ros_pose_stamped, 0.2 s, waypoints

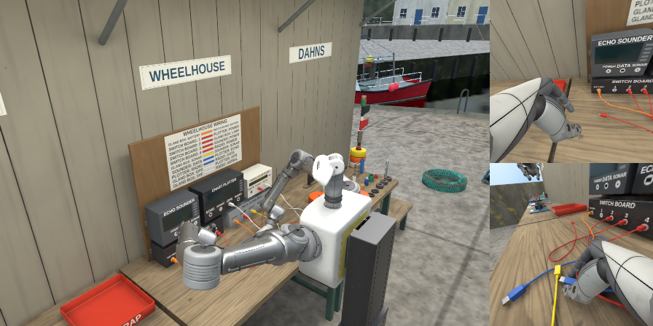R 489 -125 16, -50 41 -77, 63 78 0, 8, tips 16 33 134, 17 68 135, 7 47 80, -11 43 71. L 499 345 252, 18 -38 -91, -91 -42 0, 16, tips 15 -28 134, 16 -74 135, 7 -47 80, -11 -44 71. Base. Camera -456 1078 1168, 61 -69 -38, -76 -65 -3
right_pose: {position: {x: 0.4887, y: -0.1253, z: 0.0158}, orientation: {x: -0.313, y: -0.886, z: -0.116, w: 0.322}}
right_gripper: {position: 0.0081}
right_thumb: {thumb_x: 0.0157, thumb_y: 0.0330, thumb_z: 0.1339}
right_index: {index_x: 0.0166, index_y: 0.0679, index_z: 0.1348}
right_middle: {middle_x: 0.0070, middle_y: 0.0468, middle_z: 0.0802}
right_ring: {ring_x: -0.0109, ring_y: 0.0434, ring_z: 0.0712}
left_pose: {position: {x: 0.4990, y: 0.3447, z: 0.2520}, orientation: {x: 0.822, y: -0.526, z: 0.181, w: 0.117}}
left_gripper: {position: 0.0161}
left_thumb: {thumb_x: 0.0149, thumb_y: -0.0283, thumb_z: 0.1344}
left_index: {index_x: 0.0165, index_y: -0.0739, index_z: 0.1350}
left_middle: {middle_x: 0.0071, middle_y: -0.0473, middle_z: 0.0800}
left_ring: {ring_x: -0.0108, ring_y: -0.0437, ring_z: 0.0709}
base: {forward: 0.0000, left: 0.0000, turn_left: 0.000}

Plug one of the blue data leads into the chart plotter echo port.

right_pose: {position: {x: 0.4950, y: -0.1310, z: 0.0151}, orientation: {x: -0.314, y: -0.886, z: -0.116, w: 0.321}}
right_gripper: {position: 0.0000}
right_thumb: {thumb_x: 0.0193, thumb_y: 0.0672, thumb_z: 0.1187}
right_index: {index_x: 0.0228, index_y: 0.0353, index_z: 0.1195}
right_middle: {middle_x: 0.0070, middle_y: 0.0468, middle_z: 0.0761}
right_ring: {ring_x: -0.0109, ring_y: 0.0436, ring_z: 0.0688}
left_pose: {position: {x: 0.4994, y: 0.3446, z: 0.2519}, orientation: {x: 0.822, y: -0.526, z: 0.182, w: 0.117}}
left_gripper: {position: 0.0159}
left_thumb: {thumb_x: 0.0151, thumb_y: -0.0283, thumb_z: 0.1344}
left_index: {index_x: 0.0164, index_y: -0.0736, index_z: 0.1350}
left_middle: {middle_x: 0.0070, middle_y: -0.0475, middle_z: 0.0801}
left_ring: {ring_x: -0.0108, ring_y: -0.0435, ring_z: 0.0704}
base: {forward: 0.0001, left: -0.0001, turn_left: 0.000}
